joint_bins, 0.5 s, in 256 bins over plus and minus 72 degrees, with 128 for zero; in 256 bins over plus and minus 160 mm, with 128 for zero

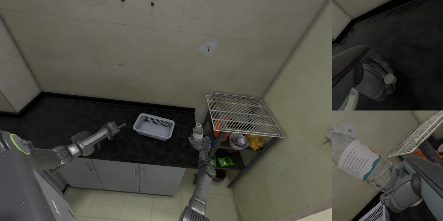R joints 46 -5 29 115 -33 -41, 826 96 241, 14 98 -15, 98 -12 13, 8, tips 17 36 147, 25 63 148, 5 62 147, -14 59 145, -33 106 130. L joints 8 28 78 -9 -85 89, 503 612 18, 0 0 -100, 0 -100 0, 21, tips 18 -36 147, 29 -75 149, 7 -75 149, -11 -48 70, -25 -47 64. Torso joints 887. Camera 199 -145 1038, 58 45 -68, 68 -72 10

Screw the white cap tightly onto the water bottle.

128 128 128 128 128 128 0 128 128 128 128 128 128 128 128 128 128 128 128 128 128 128 128 128 128 128 128 128 13 128 128 128 128 128 128 128 128 128 127 127 125 128 127 126 128
